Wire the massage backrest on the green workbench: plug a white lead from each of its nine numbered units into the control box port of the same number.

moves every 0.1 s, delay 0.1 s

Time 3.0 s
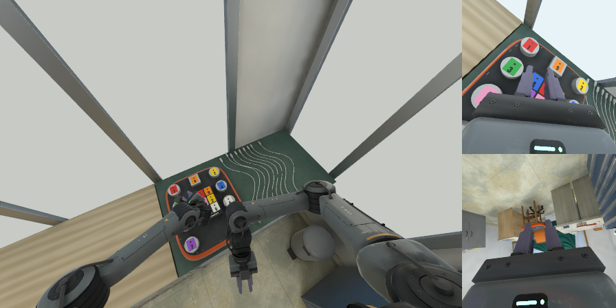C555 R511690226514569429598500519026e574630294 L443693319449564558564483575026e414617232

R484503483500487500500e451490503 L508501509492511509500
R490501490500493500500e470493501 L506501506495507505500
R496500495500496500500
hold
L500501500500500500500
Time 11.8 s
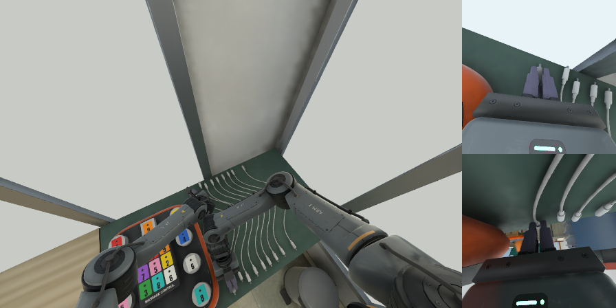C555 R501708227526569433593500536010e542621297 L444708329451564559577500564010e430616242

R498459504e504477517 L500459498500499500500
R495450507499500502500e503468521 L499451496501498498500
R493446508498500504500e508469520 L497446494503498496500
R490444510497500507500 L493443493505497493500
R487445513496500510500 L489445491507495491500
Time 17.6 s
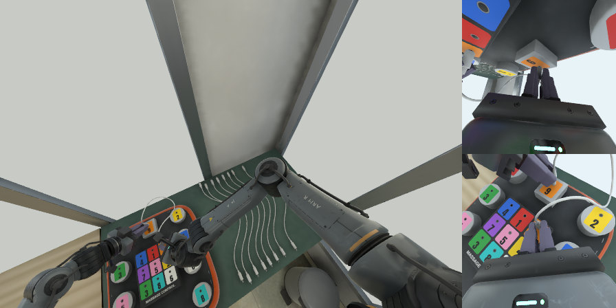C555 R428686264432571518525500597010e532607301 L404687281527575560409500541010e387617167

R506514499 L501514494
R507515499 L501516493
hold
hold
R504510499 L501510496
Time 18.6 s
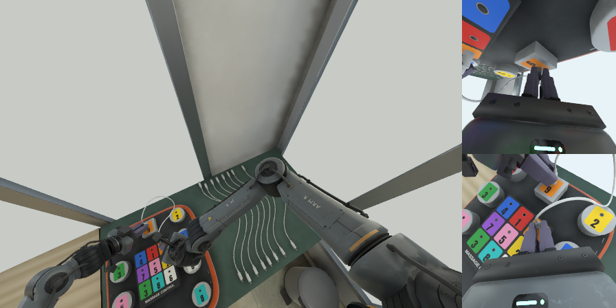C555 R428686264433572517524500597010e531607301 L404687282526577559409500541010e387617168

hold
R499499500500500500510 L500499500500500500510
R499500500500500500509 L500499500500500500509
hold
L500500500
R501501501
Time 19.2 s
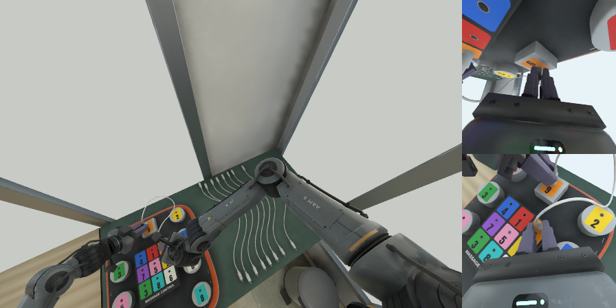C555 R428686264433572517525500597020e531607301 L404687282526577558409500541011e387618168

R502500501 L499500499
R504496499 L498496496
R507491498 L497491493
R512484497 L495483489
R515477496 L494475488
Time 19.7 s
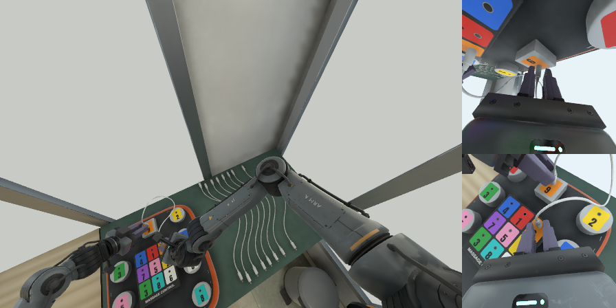C555 R430684264433572517524500597019e532606302 L403685280526577559409500541019e386616167

R514471496 L493470490
R513469496 L492468493
R511471497499500500500 L492469499
R511474498498500500506 L493472504501501501506
R513476498496500501500 L494474509502503503500
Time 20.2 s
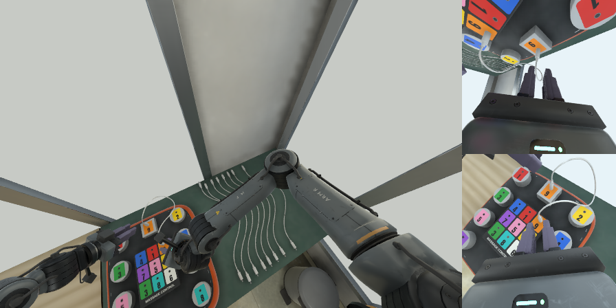C555 R437669261433572517524500597019e538603306 L399669276526577559409500541019e382607161

R516479499494500502500 L495477511503505505500
R520485499490500502500 L498483516504507508500
R523490500487500501500 L501489519505509511500
R526495500484500501500 L505495522506511514500
R527498499481499500500 L508499524507513517500
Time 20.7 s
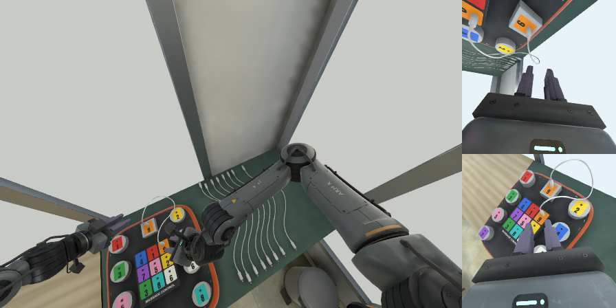C555 R448658261431572504524518595025e556601312 L398658284522576561416483552025e381606169

R529500499478499498500 L513501527508515519500
R531500499476499496500 L516500529508516522500
R532501496475499493500e537493501 L519500529508516524500
R532500495474499490500e529490501 L521500529507517526500
R531500494475499487500 L523500527505517527500
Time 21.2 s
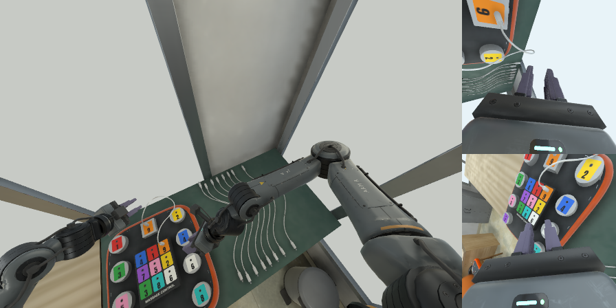C555 R465658259437572471527555579025e577598313 L406658299511573567449446567025e383612181

R530500493477499485500 L526500526504517527500
R528500491479499482500 L530500523504517527500e507504528
R526501491481499480500 L533500521503517527500
R525501490484499478500 L534499519501516527500
R526500489486499476500 L536500518500516528500
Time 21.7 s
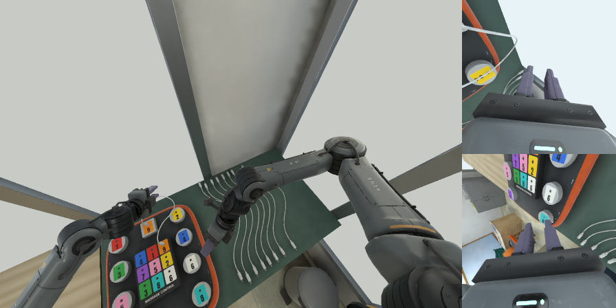C555 R479658256457571444544571555025e580596313 L420658312497571571500429571025e387614194

R528500487489499474500 L537500517498516528500
R528500484491499473500 L537500516497515528500
R528500481494498473500 L537500517496515528500
R528501480497498473500 L536501516495515528500
R527502479501498474500e471495501 L534501515494514526500
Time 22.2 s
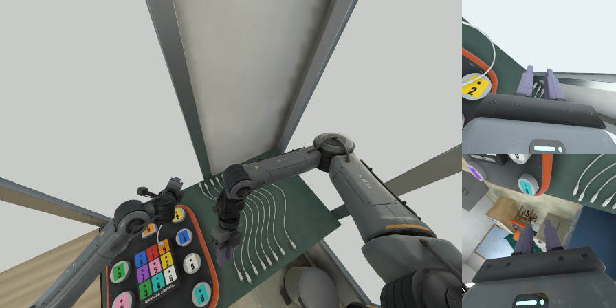C555 R495658248493570429574551543025e570594315 L440658321481568571555447565025e396614215

R524504479503499476500e469491501 L531504514494513524500
R521513480504499480500e469494499 L526515513494511520500
R518525481504499483500e468499496 L521527512494509517500
R515536482504499486500e469506493 L515538510494507514500
R513542484504499489500e473516490 L510545510495505512500
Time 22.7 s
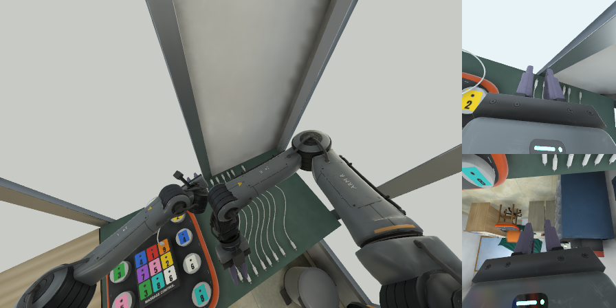C555 R507664237524570433588514546025e554592314 L456665329469565569584485552025e411610235

R509545487503499493500 L505548509497504508500
R506546491503500496500 L502548507498503505500
R504544494502500498500 L499547505
R503539496 L499542503
R501529498e498519491 L499531501
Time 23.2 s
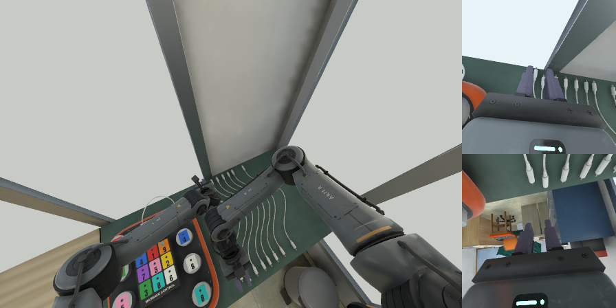C555 R512688231534569437588500547025e544603308 L458690334463564568588501547025e424609243

R500518500 L500520500
R499508501 L500509500
hold
hold
hold
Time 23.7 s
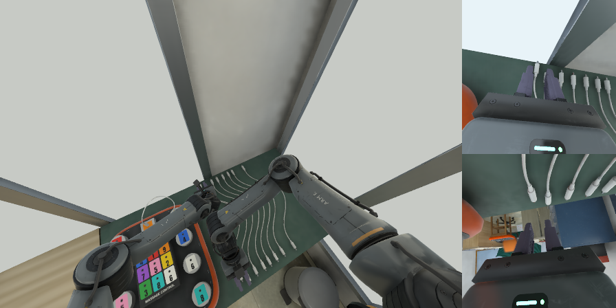C555 R512697230534570437588500547025e543609305 L458699334464564568588500547025e428612244

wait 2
R500500500
Le497508494
Le495514489
L500501499e495515488
R499501501 L499502501e498511491
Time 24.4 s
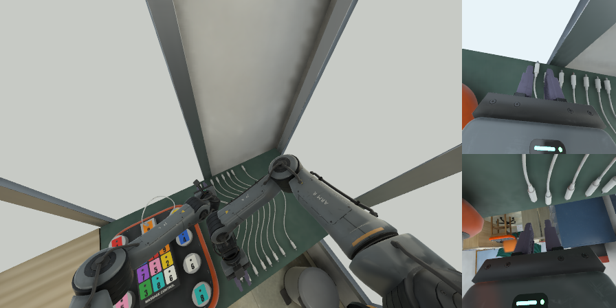C555 R512697230534570437588500547025e543609305 L458699334464565567588500547025e427615241

R498505505 L497504504e503506497
R496510508 L495507508e507503501
R494516511500501500500 L494512511
R493519512 L493515511500499500500
R495520511 L494516510
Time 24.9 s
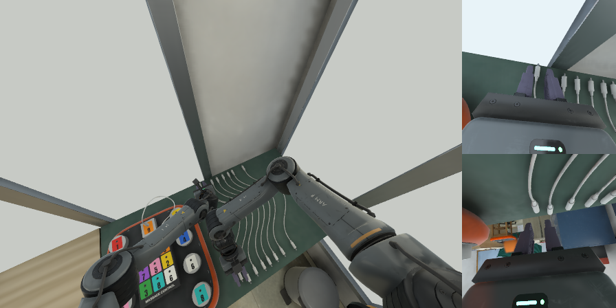C555 R510704235534569436588500547025e541610303 L455705338464564567588500548025e431620240

R496518507 L497514507
R498513502 L499511502
R500508500 L500510499
hold
hold
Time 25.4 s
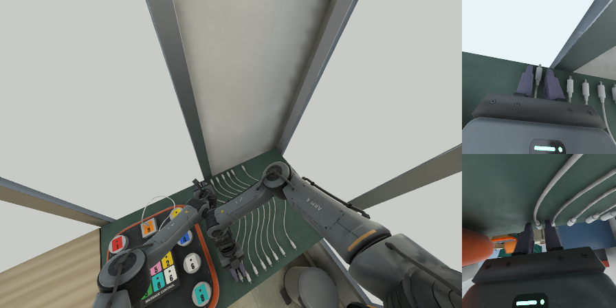C555 R509710236534569436588500547025e538613301 L454709340463564567588500548026e435621241

R500501501500500500475 L501502500500500500474
hold
hold
hold
hold
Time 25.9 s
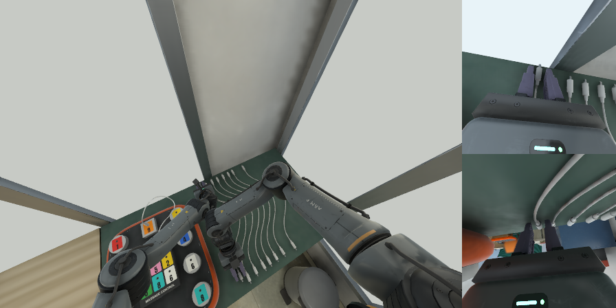C555 R509710236534569436588500547016e538613301 L454709340463564567588500548011e436621241

R501501500
hold
hold
R501495500 L500495500
R501486500 L501487500
R499471502 L500471499
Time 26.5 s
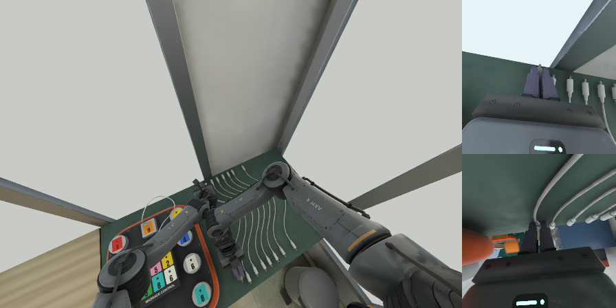C555 R509709236534569436588500547010e539612301 L454709340463564567588500548010e435621241

R497459504 L500458497
R495450506499500502500 L496449495501499498500
R493446507498500504500 L492446492502498495500
R490444509496501506500 L487444488503496492500
R486445511495501509500e520469515 L480444484504494490500
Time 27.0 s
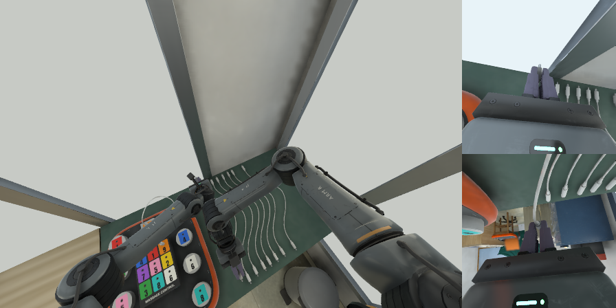C555 R507686239531570436588504546010e545601309 L453686337465565568587496549009e419615237

R483449512495501513500 L473448481505492486500
R479454512495500517500 L467454478506491483500
R475467512495500521500 L460467475507489479500
R472480512497501524500 L455479473507487476500
R469491512499502526500 L453490470507485473500
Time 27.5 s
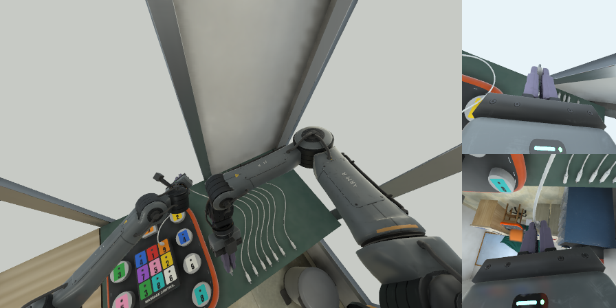C555 R497661245511571430584531544010e557588315 L438661326474567570573467559010e401618217

R468497512502501528500 L452497469506485472500
R466500512506501528500 L452500468505484471500
R465501511509501528500 L454500469503484471500
R465501510512501526500 L455500469501484471500
R466500508515502525500 L455500469500483471500
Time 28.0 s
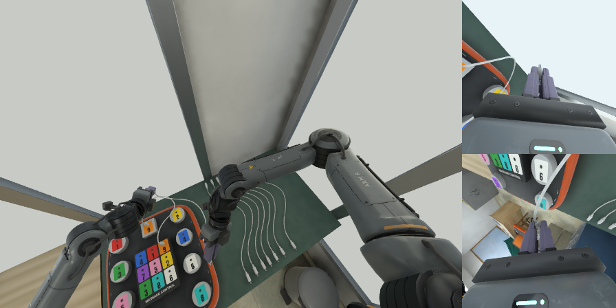C555 R479658252473571435559566547010e568591315 L412658310489569571526433569010e390621189

R465500506517501523500e500505499 L456500469499483472500
R465500505520501521500e492504499 L457501468498483472500e489483468
R463500506522501518500 L459500468497483472500
R461500505524501515500 L462500467495483472500
R458501505526501512500 L467501466494482473500
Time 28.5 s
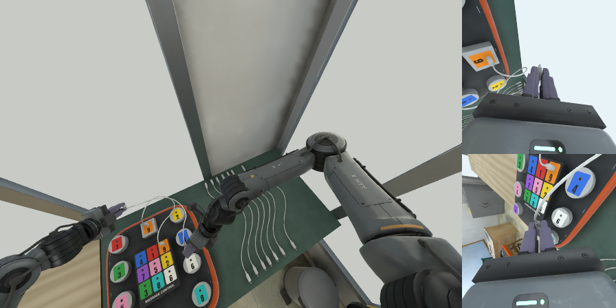C555 R457658256441572463530562573010e562594314 L386658290507573568460439569010e383611167

R457501504526501510500 L471500467493482474500
R457501503526501507500 L477501468492483476500
R459502503525501503500 L482502472492484478500
R463505502522500501500 L488506476492486481500
R466510500519500499500e452494483 L493511480492488484500
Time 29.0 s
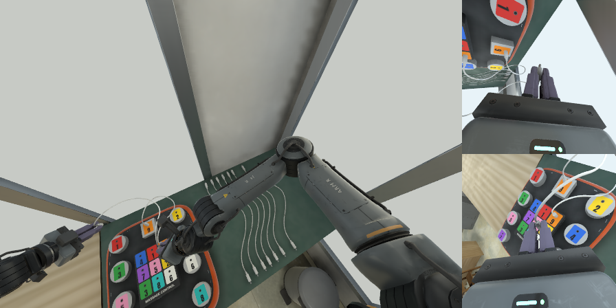C555 R436659258431572496524529593010e542594310 L374658274519575563422472556010e382606160

R471515500515501498500 L499516484494490487500
R475517501512501498500 L502519488495492490500
R481519501509500499500 L505521492496494493500
R486519502506500499500 L508521496498496496500
R491518501 L508520497499498498500
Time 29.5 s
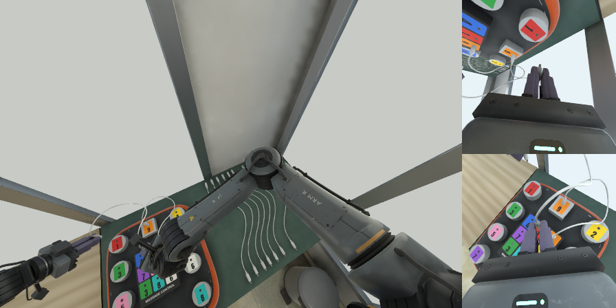C555 R420668258432572516525502597010e520595299 L374668266526577559409498542010e384609157

R494516500 L506518498
R498512500500500500500 L502513500
R499507500 L501508500
L500503500
L500501500
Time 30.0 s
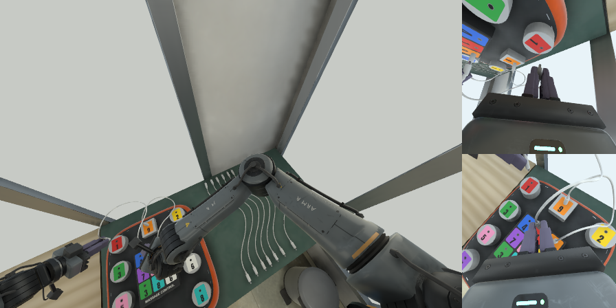C555 R418674258433572517525500597010e518597297 L376675266526577559409500541010e385611157

hold
hold
R500502501 L500503500500500499500
R500504501 L500506500
R501508500 L501509500
R501511500 L500511500
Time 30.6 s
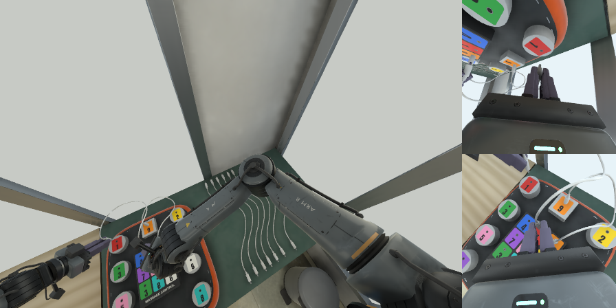C555 R418676259433572517525500597010e518597297 L376678266527577558409500541010e385612158

R500513500 L500513499
R500513500 L500513499
R501511500 L500512499
R501510500 L501510500
R501508500 L501508500
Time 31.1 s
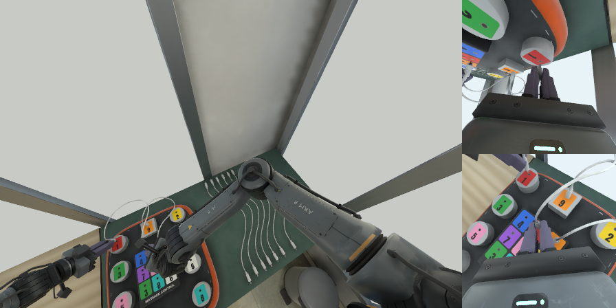C555 R418683259433572517525500597010e518600296 L376684265527576558409500541010e387615159

R501507500 L500507499
R501506500 L499506499
R501506500 L500506499
R502506500 L501506498
hold
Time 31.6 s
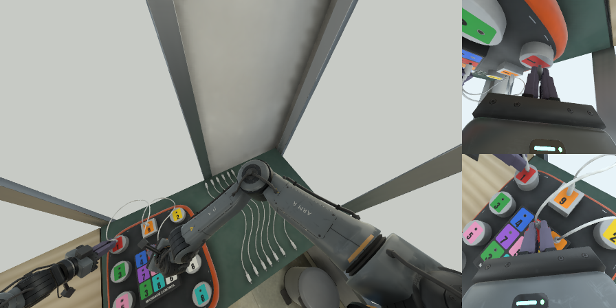C555 R418685258432571517525500597010e518601295 L376686265527576559409500542009e387616159

hold
R503507500 L501508498
R503510500 L502511498
R504512499 L502513497
R505512499 L503515496
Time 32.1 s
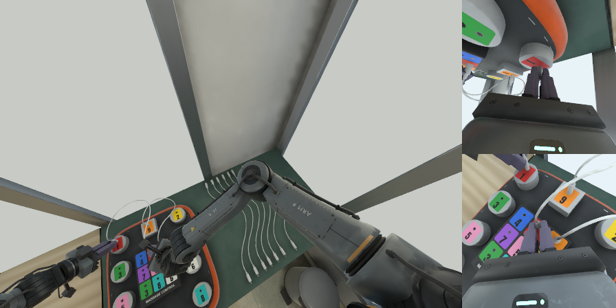C555 R418686258432571517525500597010e518601295 L376688265528575560409500542009e388616159

R506513499 L503514496
R507514499 L503514495
L503515495
hold
hold
R505509500 L502509497
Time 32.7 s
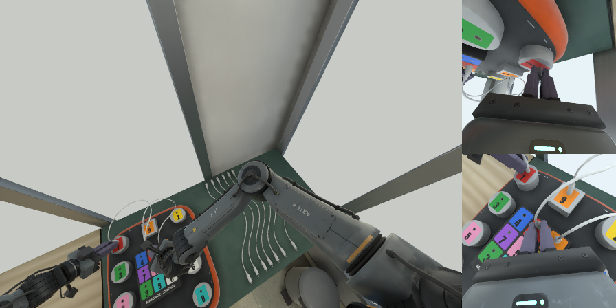C555 R418686258430569518525501597010e518602295 L376688265528574561409500542010e388617158

R503504500 L501504498
R501501500 L501501500
R500499501 L500499501
hold
hold
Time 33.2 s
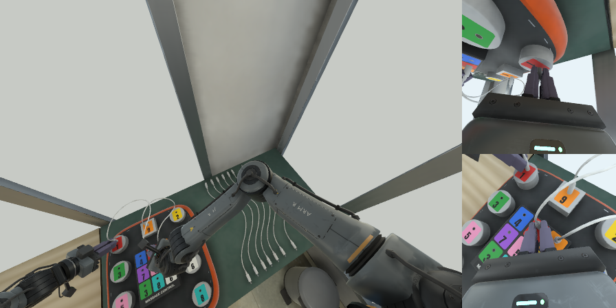C555 R418686259433572517525500597010e518601295 L376687265527576559409500541009e387616160

R500499501501500500510 L500499501500500500510
R500500501501500500509 L500500500
hold
R501500501
hold
